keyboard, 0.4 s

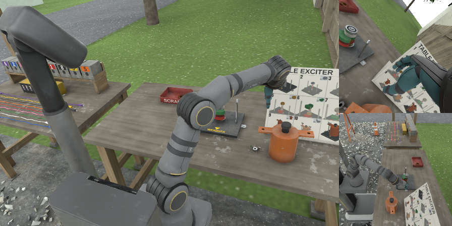R 327 516 805, 0 100 0, 36 0 93, 52, tips 13 7 105, 20 72 105, 5 72 105. Base. Camera 1532, -7 54 84, 99 13 0

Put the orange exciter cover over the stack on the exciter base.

> d24 f8 s67 q1
